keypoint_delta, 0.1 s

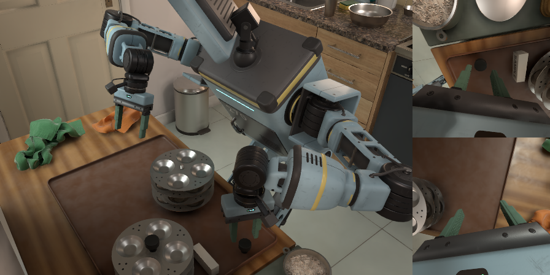R -231 670 962, -18 94 -28, -87 -1 50, 82. L 90 732 613, -1 100 0, -97 -1 -23, 44. Base. Camera 796, 0 59 81, 100 0 0

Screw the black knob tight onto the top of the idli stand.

R500500500 L502502496503501495500499505 B500500500
